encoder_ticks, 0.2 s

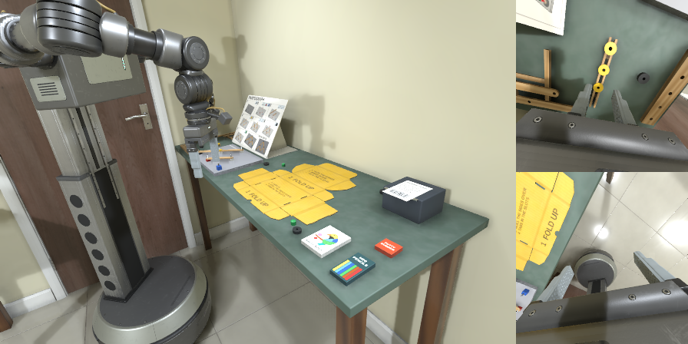R joints 91 26 -107 89 -73 1 154, 552 -212 1000, 0 0 -100, 0 -100 0, 110. L joints 50 96 -109 99 -32 -3 -133, 175 652 873, 0 -1 -100, -69 -73 1, 37. Torso joints 873. Base. Camera 890 -866 1261, -26 89 -38, 97 24 -10
3078,2339,829,3063,1216,2057,3797,110,2618,3142,810,3174,1689,2009,530,37,873,0,0,2048

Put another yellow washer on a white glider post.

3078,2339,829,3062,1216,2057,3796,110,2607,3145,805,3147,1705,2035,479,37,873,0,0,2048
